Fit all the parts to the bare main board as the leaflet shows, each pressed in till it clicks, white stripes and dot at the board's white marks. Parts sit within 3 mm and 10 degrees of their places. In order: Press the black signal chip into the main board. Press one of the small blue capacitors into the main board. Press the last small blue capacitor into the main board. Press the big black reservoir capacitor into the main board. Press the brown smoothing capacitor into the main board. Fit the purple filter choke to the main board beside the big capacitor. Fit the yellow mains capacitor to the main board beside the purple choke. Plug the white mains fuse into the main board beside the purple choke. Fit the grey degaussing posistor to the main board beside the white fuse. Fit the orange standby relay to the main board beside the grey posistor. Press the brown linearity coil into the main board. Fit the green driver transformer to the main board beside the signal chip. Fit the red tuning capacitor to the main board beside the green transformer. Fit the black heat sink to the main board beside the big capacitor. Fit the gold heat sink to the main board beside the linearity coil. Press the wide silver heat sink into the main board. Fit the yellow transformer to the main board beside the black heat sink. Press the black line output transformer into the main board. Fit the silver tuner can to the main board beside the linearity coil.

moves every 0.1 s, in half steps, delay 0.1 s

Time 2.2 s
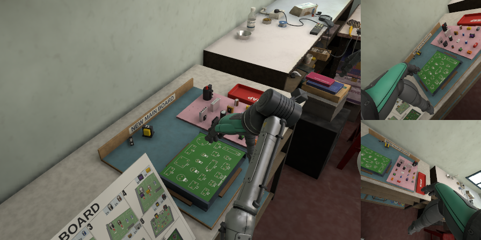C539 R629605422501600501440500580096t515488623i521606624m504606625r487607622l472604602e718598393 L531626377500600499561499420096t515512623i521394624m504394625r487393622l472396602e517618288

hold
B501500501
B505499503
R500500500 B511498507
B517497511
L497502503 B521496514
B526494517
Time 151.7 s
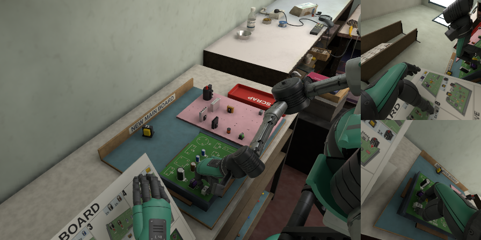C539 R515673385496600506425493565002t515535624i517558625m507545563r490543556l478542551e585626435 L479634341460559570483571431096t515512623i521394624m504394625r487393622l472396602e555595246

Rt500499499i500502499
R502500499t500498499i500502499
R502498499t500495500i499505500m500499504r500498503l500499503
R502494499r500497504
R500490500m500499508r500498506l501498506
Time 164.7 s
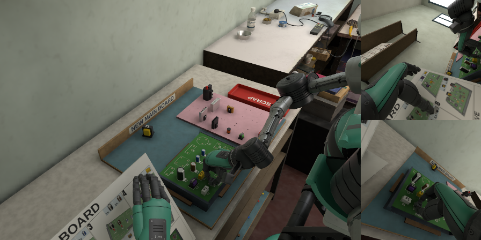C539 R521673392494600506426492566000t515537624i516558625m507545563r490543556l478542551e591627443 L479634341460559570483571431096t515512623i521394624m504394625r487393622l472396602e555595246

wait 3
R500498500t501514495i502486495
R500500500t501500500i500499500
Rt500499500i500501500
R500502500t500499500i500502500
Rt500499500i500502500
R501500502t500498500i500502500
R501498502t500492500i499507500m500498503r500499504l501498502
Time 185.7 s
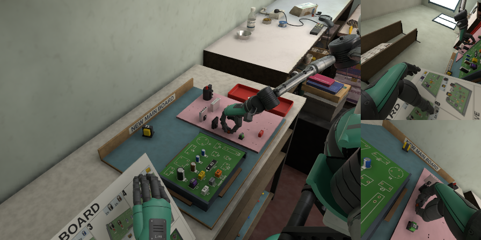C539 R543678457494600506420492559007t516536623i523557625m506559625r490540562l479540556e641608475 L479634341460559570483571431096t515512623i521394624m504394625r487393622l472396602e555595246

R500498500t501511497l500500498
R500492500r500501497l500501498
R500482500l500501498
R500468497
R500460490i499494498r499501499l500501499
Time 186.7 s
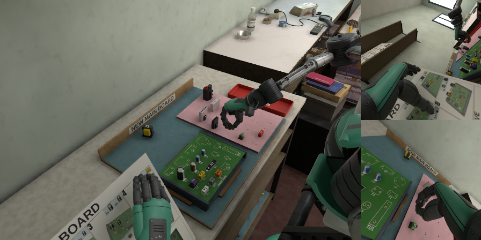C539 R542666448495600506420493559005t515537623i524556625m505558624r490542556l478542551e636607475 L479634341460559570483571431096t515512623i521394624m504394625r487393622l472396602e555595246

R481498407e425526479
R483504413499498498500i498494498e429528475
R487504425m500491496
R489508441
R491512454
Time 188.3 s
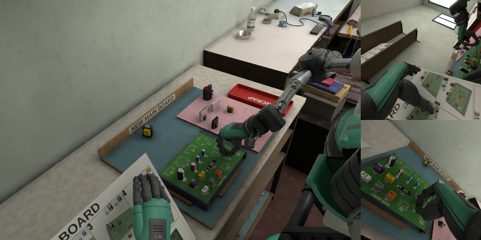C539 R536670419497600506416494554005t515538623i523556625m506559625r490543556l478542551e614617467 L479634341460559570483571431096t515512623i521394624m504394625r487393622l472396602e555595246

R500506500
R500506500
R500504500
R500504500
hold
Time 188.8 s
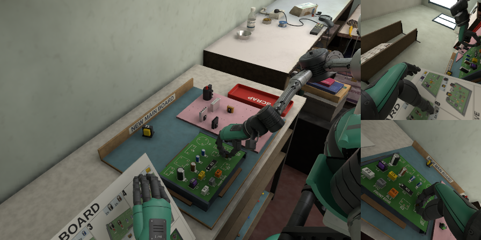C539 R536672419498600506414495551005t515538623i523556625m506559625r490543556l478542551e615617467 L479634341460559570483571431096t515512623i521394624m504394625r487393622l472396602e555595246

hold
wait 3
R500504500t501522491i498489496m500487494
R503510500t502524489i498488495m500486492
R503514500t502525489i497487495m499485492
R500514500
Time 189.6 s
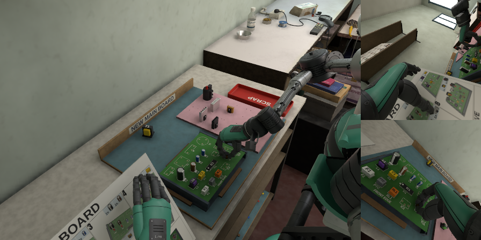C539 R536673419498600506414495551004t515538623i524554625m507559625r490543556l478542551e615618467 L479634341460559570483571431096t515512623i521394624m504394625r487393622l472396602e555595246

R500520500e496500498
R501522502500500497500m501485493
R502522503i498490496
Rt504525488i498489495m501487494
hold
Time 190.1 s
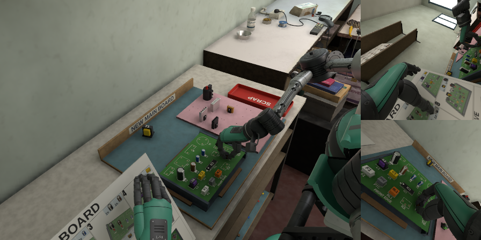C539 R536674419497600507414494551002t515538623i523553624m506558624r490543556l478542551e614617467 L480634341460559570483571431096t515512623i521394624m504394625r487393622l472396602e555595246

hold
R501512502
R501504502
R501500502
R501496502
hold
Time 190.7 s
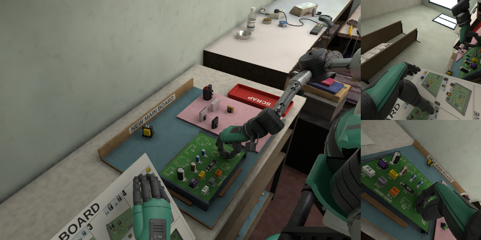C539 R536673418498600506414495551002t515539623i523553624m505559624r490543556l478542551e614617467 L479634341460559570483571431096t515512623i521394624m504394625r487393622l472396602e555595246

R500496503t503521491i498491495m501487494
Rt503523490i498490495m501486494
Rt503524489i497489495m500485493
hold
hold
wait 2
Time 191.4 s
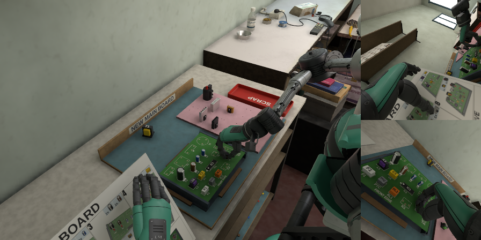C539 R536673418499600506414496551002t515539623i523553624m504559625r490543556l478542551e614617467 L479634341460559570483571431096t515512623i521394624m504394625r487393622l472396602e555595246

R501498502t502518493i498491496m501489495
Rt501506498i499497499m501496499
R501500502t500499500i500501500m500501500
R501502502t500499500i500501500
Rt500499500i500502500m499502500
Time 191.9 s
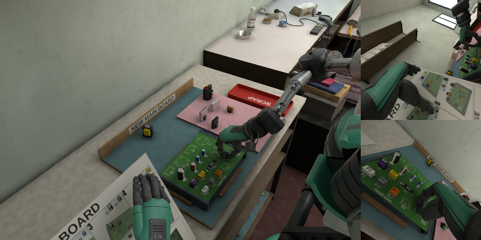C539 R536673418498600506414495551005t515537623i523555625m504560625r490543556l478542551e614617467 L479634341460559570483571431096t515512623i521394624m504394625r487393622l472396602e555595246

R501500502t500498500i500502500m500502500
Rt500494500i500508500m500506500r500499501l500499501
Rt500490501i500512500m501508500r500497503
Rt500492501i500512500m502505500r500498506l501498505
R500498500i500506501m502501500l501499504
Ri500501500r500500503l501498504
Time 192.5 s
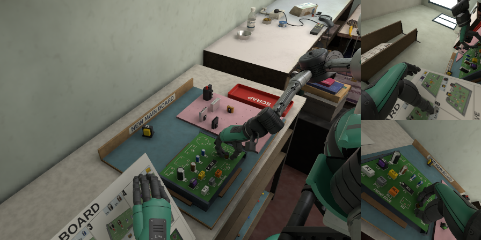C539 R536673419499600506414495551024t515528624i523566625m505568625r490540559l478540553e614617467 L479634341460559570483571431096t515512623i521394624m504394625r487393622l472396602e555595246

R500496500i500498500r500500502l500500504
R500488500r500500502l500500504
R500478500r500500502
R500464500r500500502
R500454500r500500502
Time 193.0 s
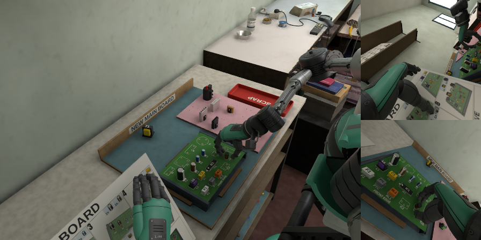C539 R536671419498600506414495551025t515527624i523567625m506567625r490540563l479539559e614616467 L479634341460559570483571431096t515512623i521394624m504394625r487393622l472396602e555595246

R500452500r500500502
R500456500e493478508
R500472500
hold
hold
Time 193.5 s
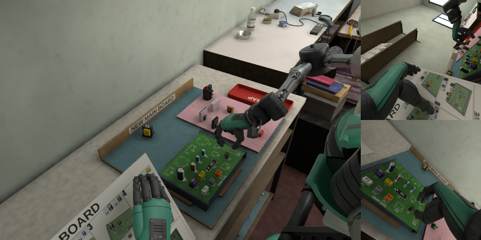C539 R536660419498600506414495551025t515527624i523567625m506567625r490540566l479539560e613612469 L479634341460559570483571431096t515512623i521394624m504394625r487393622l472396602e555595246

hold
Rt500499501i500502501
Rt500491502i499512503m499493496
Rt500477502i497525502m499481478
Rt501467499i495531499m499479462
Rt501470497i495527496m499487459
Rm500495475
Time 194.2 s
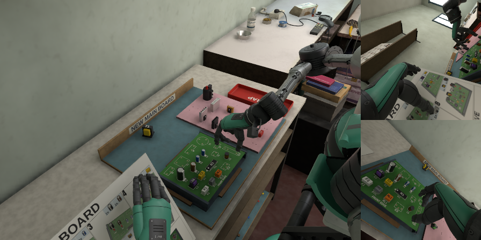C539 R536660419499600506414496551047t515507627i521590628m505549604r490540566l479539560e613612469 L479634341460559570483571431096t515512623i521394624m504394625r487393622l472396602e555595246

Rm501498490
Ri497502499m501499494
hold
Rt500501500i498493501
R504494505t499506501i499488502
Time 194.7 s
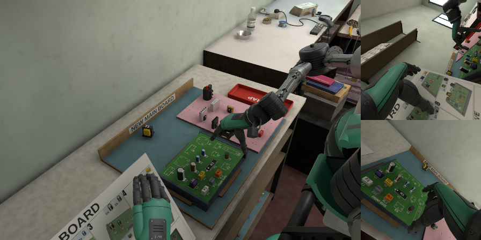C539 R536660419499600506414496551071t516488623i516606624m506544576r490540566l479539560e613612469 L479634341460559570483571431096t515512623i521394624m504394625r487393622l472396602e555595246

R508488511t499512501i500484501
R516486528498502501500t499515501i500487500
R525488544498504501500t500512500i500489500
R537492564498506501500t500511500i500488500
R547496577498508501500t500512500i500487500
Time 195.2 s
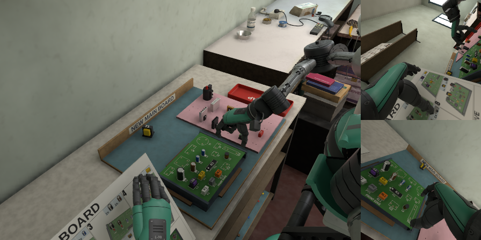C539 R539658424498600506415495552047t515503625i515586625m506544575r490540566l479539560e619610472 L479634341460559570483571431096t515512623i521394624m504394625r487393622l472396602e555595246

R551506586497508500500t500512500i500488500e601468522
R551516586496508501500t500510500i500495500e602466514
R543530575497508502500t500509500i500496500
R534546557498508501500t501505499i501491498m500500499r500500499l500500499
R522552536t500499500i500499500r499500500l500499500
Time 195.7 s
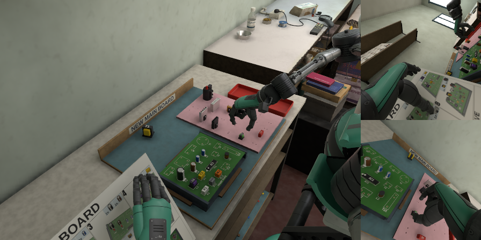C539 R551661444497600503419496558025t515519625i515573625m506544575r490540566l479539560e643603476 L479634341460559570483571431096t515512623i521394624m504394625r487393622l472396602e555595246

R511550519498504501500t500501500i499500500
R503538508t501513498i501490498m500500499r500500499l501500499
R501528502t500501500i500501500m500500501r500500501l501500500
R500514500500502500500t500499500m500500501
Rt499495501r500500501l500500501
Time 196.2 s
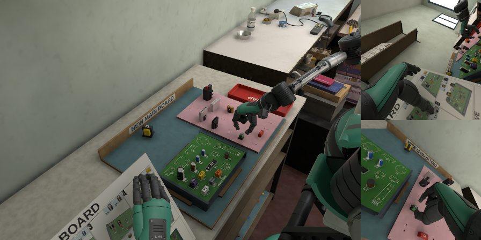C539 R554672449497600502420496560011t516528623i516564624m506544573r490540565l479539559e648606475 L479634341460559570483571431096t515512623i521394624m504394625r487393622l472396602e555595246

hold
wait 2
R500500500
Rt500502500
R500510500502500499500t501504500i500499500
R500522497t501511498i501491499m500500498r500500498l500500498
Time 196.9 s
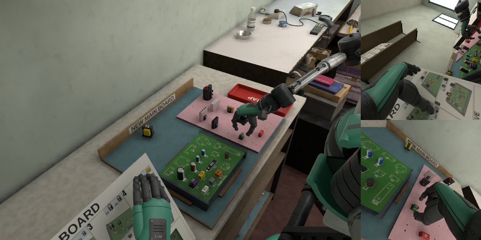C539 R554673449497600502421496561019t515523624i516571625m506544574r490540566l479539560e648606475 L479634341460559570483571431096t515512623i521394624m504394625r487393622l472396602e555595246

R500526497502500499500t500501500i499498500m500499500r500501500l501500500
R500520500t500507499i500493499m500500499r500500499l500500499
R500512500t499495501i499503501m500500501r500500501l500500501
hold
hold
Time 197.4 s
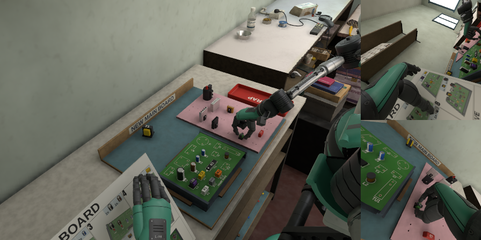C539 R554678449497600503421496561009t515530624i516565625m506543573r490540565l479539559e647608474 L479634341460559570483571431096t515512623i521394624m504394625r487393622l472396602e555595246

hold
Rt500506500i500495500
Ri500494500
Ri500494500
Ri500497499
Rt501507498i501492498m500500499r500500499l501500499
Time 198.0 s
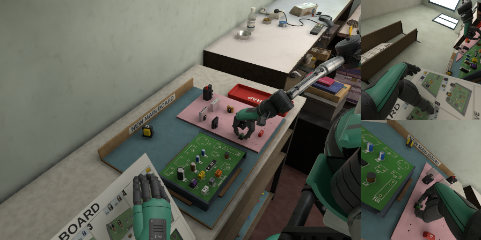C539 R554678449497600503421496561007t515531624i515563626m506543574r490540566l478539560e647608474 L479634341460559570483571431096t515512623i521394624m504394625r487393622l472396602e555595246

Rt501500500i500499500m500500501r500501500l501500500
Rt501507498i501492498m500500499r500500499l500500499
Rt501513496i502486495m500500497r500500497l500500498
Rt501518494i503482493l501500497
Rt501516494i503484494m500500497r500500497
